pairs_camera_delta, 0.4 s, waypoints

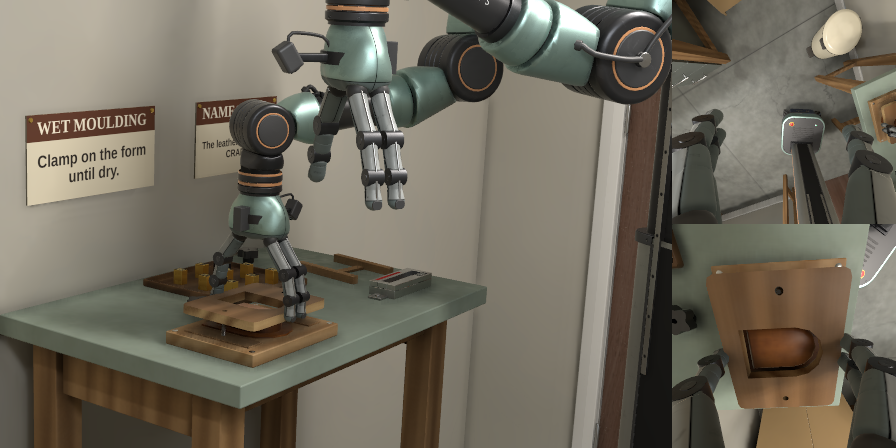R -109 102 1522, -5 98 20, 82 15 -55, 119, tips 0 -69 146, 12 66 147, -12 66 147. L 13 -43 1075, -4 98 20, -43 -20 88, 126, tips 0 75 145, 12 -74 147, -12 -74 147. Base. Camera 469, 5 -98 -20

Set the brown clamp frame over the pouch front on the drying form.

R: position x=+0 y=+10 z=+2 rotation rx=-0.1 ry=-0.1 rz=+0.0 grip=-15 thumb thumb_x=+0 thumb_y=+31 thumb_z=+4 index index_x=+0 index_y=-25 index_z=+3 middle middle_x=+0 middle_y=-24 middle_z=+3 | L: position x=+0 y=+0 z=+0 | base forward=+0 left=+0 turn_left=+0.0
